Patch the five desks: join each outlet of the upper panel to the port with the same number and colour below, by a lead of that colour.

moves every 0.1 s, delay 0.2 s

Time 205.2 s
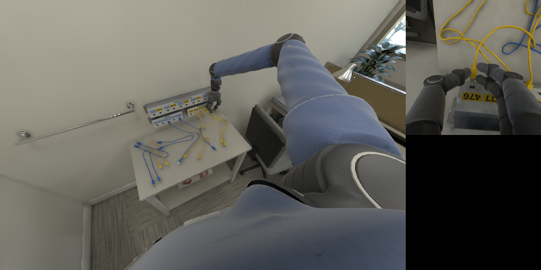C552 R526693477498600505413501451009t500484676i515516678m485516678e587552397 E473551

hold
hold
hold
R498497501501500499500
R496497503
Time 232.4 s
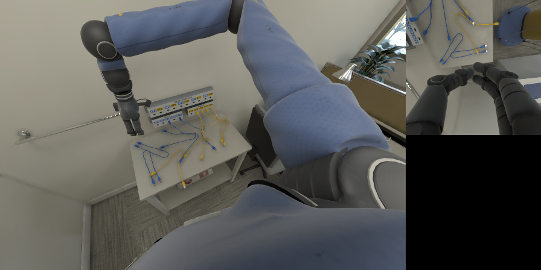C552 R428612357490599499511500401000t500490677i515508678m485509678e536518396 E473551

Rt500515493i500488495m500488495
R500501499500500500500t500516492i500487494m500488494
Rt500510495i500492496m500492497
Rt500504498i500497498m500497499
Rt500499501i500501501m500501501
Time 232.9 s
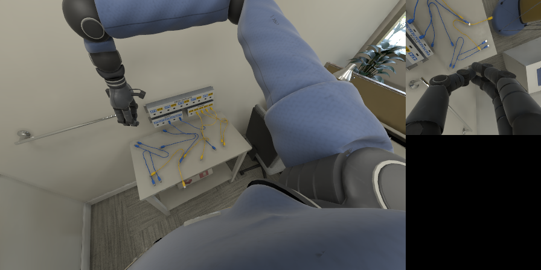C552 R427607358490600500498500400000t500494675i515504677m485505676e536515395 E473551

R500502499500498500500t500498500i500501500m500502500e503499500
R503510502500492500500t500493501i500507501m500507501e507494499
R507520506500485499500t500486501i500514501m500513501e510488498
R512531511500477499500t500484501i500516501m500515501e512481496
R515539515500471499500e511482496
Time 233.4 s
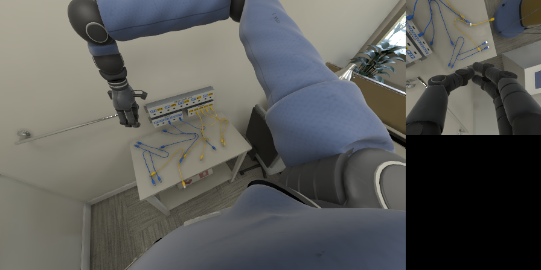C552 R428610359490600499506500400000t500490676i515509678m485509678e537513395 E473551

R518545517501467500500t500495500e511500501
R518548517501465500500e509517506
R518549518501464499500
R518549518501464499500e507532510
R518549517501464500500e507532509
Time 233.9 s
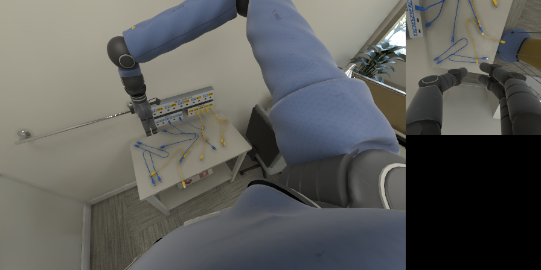C552 R437633368494600496559500419023t500476676i515523679m485522678e541510395 E473551

R518550517502464500500
R517548516502464500500
R518548517502464500500
R518549517502464500500e501519504
R518548518502464501500e499519503
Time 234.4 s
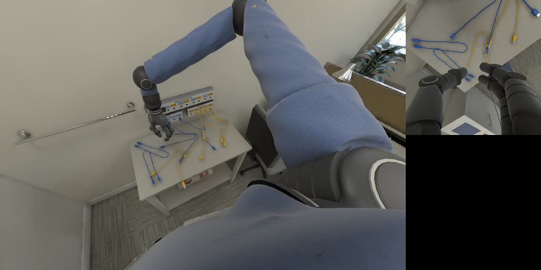C552 R447663379500600495598499480024t500476677i515523679m485522678e542526398 E473551

R518548517502464501500e499520503
R518548517502465501500e508534505
R518549517502464501500e517552506
R518547517502465502500
R517545516502467502500
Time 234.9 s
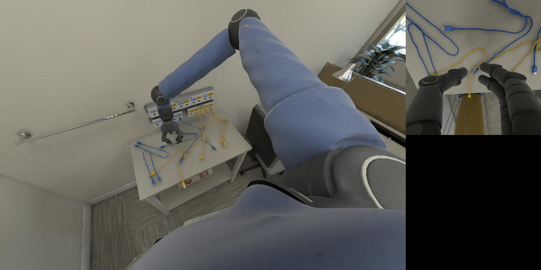C552 R457690389501600497590500544024t500476677i515523679m485522678e545541401 E473551

R514538514502471502500
R510528510502478501500
R507518506502485501500
R503507502e524535500
R501501500e523533500
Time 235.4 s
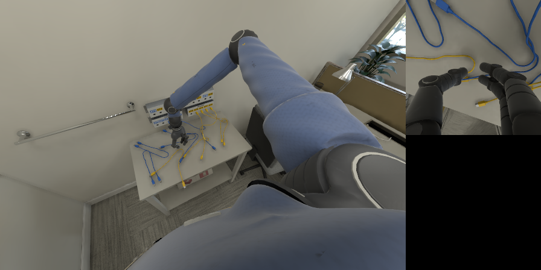C552 R464709396500600500560500580024t500476676i515523679m485522678e546551401 E473551

R503500499
R498498499500500500500
hold
R499498498
R500501498
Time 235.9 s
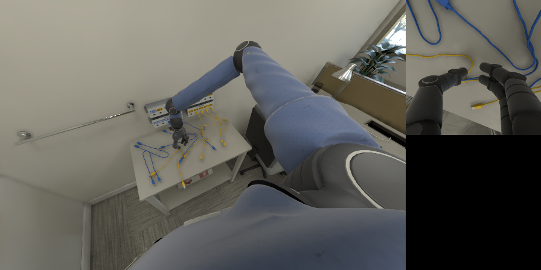C552 R464710397500600500559500581024t500476676i515523679m485522678e551559401 E473551

R500510498
R499518497
R498521496
R498519498
R499518498
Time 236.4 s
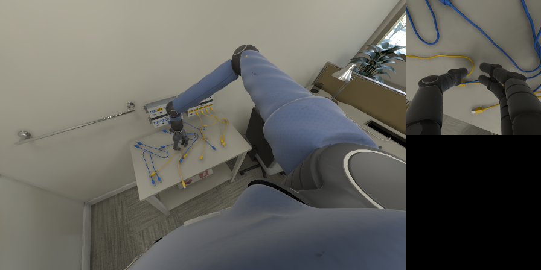C552 R464717396500600500559500581024t500476676i515523679m485522678e549564400 E473551

R500513498
R500506499
hold
hold
Rt500505500i500496500m500496500
